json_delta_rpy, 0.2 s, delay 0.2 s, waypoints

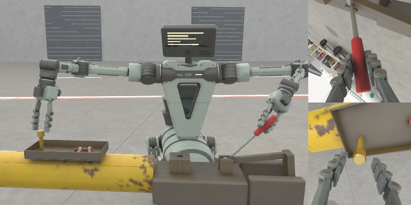R 519 -638 713, 22 -13 -97, 50 87 0, 52. L 584 226 731, 59 -60 -54, 8 71 -70, 23. Camera 1684 -220 1040, -98 2 -19, 2 100 0

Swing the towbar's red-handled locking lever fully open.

{"right": {"position": {"x": 2.2, "y": -1.8, "z": -25.4}, "rotation": {"roll": 0.0, "pitch": -0.1, "yaw": 0.0}}, "left": {"position": {"x": 1.7, "y": 22.4, "z": -22.9}, "rotation": {"roll": -8.0, "pitch": 1.3, "yaw": 0.6}, "grip": 0.00}}
